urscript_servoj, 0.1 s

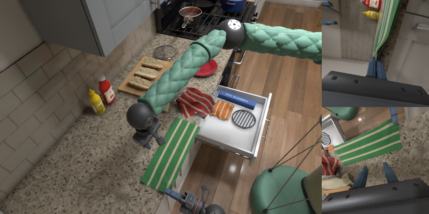R joints 102 6 -106 63 105 -91 -97, 926 89 629, -6 -13 -99, 49 86 -14, 44. L joints 26 46 -42 107 -20 -17 -23, 864 230 449, 91 -41 -3, 0 6 -100, 3. Torso joints 717. Base. Camera 796 518 1366, 11 -64 -76, -99 -7 -8
servoj([1.7831, 0.1117, -1.8433, 1.0935, 1.8387, -1.5850, -1.6852]) # right
rq_move(153) # right
servoj([0.4512, 0.8050, -0.7247, 1.8601, -0.3488, -0.2937, -0.3980]) # left
rq_move(249) # left
set_torso([0.717])
set_base([0.000, 0.000, 0.0000])

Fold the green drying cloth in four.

servoj([0.4981, 0.8377, -0.7801, 1.8827, -0.3751, -0.3324, -0.4646]) # left
rq_move(255) # left
set_base([0.000, 0.000, -0.0001])
